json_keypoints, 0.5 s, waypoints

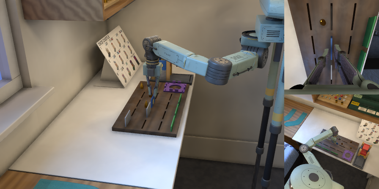R 696 129 90, 0 0 -100, -100 2 0, 14. Base. Camera 410 1566 770, 21 -88 -43, -98 -22 -3
{"arm": {"points": [695.9, 129.3, 210.5, 713.0, 128.6, 90.5, 679.1, 129.2, 90.4]}, "base": [0.0, 0.0, 0.000]}

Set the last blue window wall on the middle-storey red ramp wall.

{"arm": {"points": [696.9, 128.9, 191.6, 714.3, 128.5, 71.7, 680.3, 128.8, 71.6]}, "base": [0.3, 0.3, 0.000]}
